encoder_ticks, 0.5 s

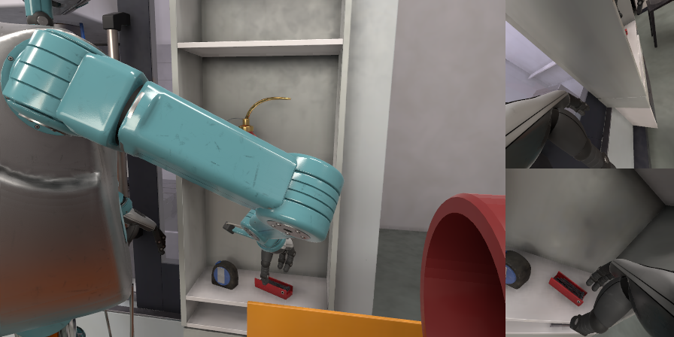R joints 66 31 -102 93 18 -41 83, 489 -59 90, 3 19 -98, 94 32 9, 60, tips 15 9 124, 21 85 125, 4 84 125. L joints -33 25 -3 133 7 -63 21, 255 269 72, -10 0 -99, -99 0 10, 96, tips 15 12 123, 21 -106 124, 4 -106 125. Torso joints 387. Camera -2 -686 514, 55 81 -20, 83 -56 1
2793,2396,889,3107,2249,1587,2994,60,15,9,124,21,85,125,4,84,125,1674,2334,2014,3561,2131,1332,2290,96,15,12,123,21,-106,124,4,-106,125,387

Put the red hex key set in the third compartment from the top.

2750,2517,894,3240,2173,1569,3015,61,16,8,125,21,85,126,4,84,125,1674,2334,2014,3561,2131,1331,2290,96,15,12,123,21,-106,124,4,-106,125,387
